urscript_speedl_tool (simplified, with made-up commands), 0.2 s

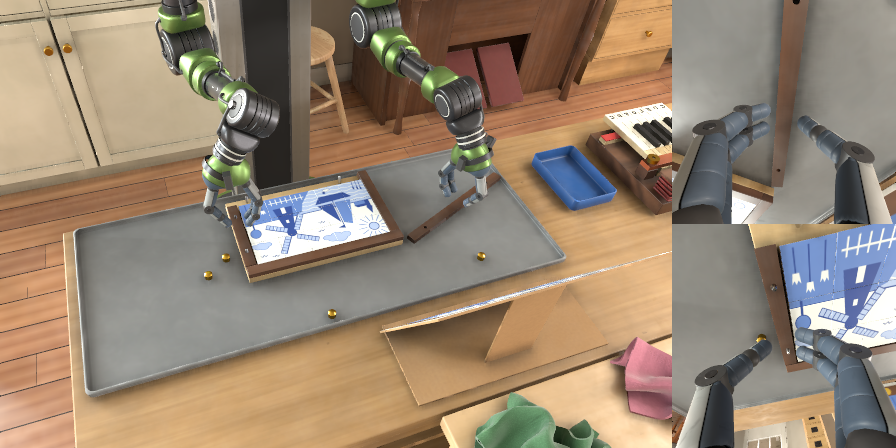R -164 859 802, 12 98 -15, 96 -8 25, 25, tips 0 -22 145, 12 20 146, -12 21 146. L 316 897 929, -3 100 2, 68 4 -73, 30, tips 0 24 145, 12 -23 146, -12 -23 147. Base. Camera 1704, 3 73 68, 100 -4 0

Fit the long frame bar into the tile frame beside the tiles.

right: speedl(in_tool([-0.036, -0.018, -0.028, -0.19, -0.64, 1.48]), a=5)
right: rq_move(209)
right: set_thumb([0.000, -0.009, 0.005])
right: set_index([0.000, 0.009, 0.001])
right: set_middle([0.000, 0.011, 0.001])
left: speedl(in_tool([0.001, 0.006, 0.061, 0.00, 0.00, 0.00]), a=5)
left: rq_move(194)
left: set_thumb([0.000, 0.000, 0.000])
left: set_index([0.000, 0.000, 0.000])
left: set_middle([0.000, 0.000, 0.000])
set_base([0.000, 0.000, 0.00])
